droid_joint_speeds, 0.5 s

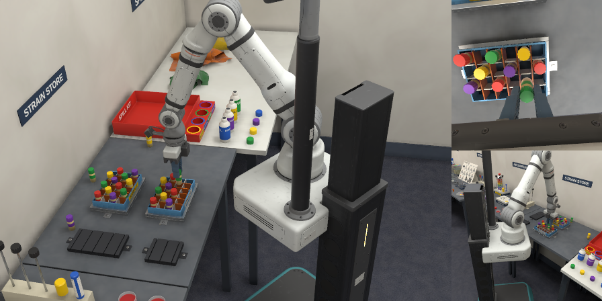R joints -37 29 129 0 22 1, 382 245 101, 1 0 -100, 59 -81 0, 21. Torso joints 532. Base. Camera -846 1051 1190, 63 -52 -57, -66 -75 -4

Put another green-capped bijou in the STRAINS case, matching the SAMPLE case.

[-0.01, 0.13, -0.01, -0.03, -0.11, 0.05, 0.88, 0.000, 0.000, 0.000, 0.000]
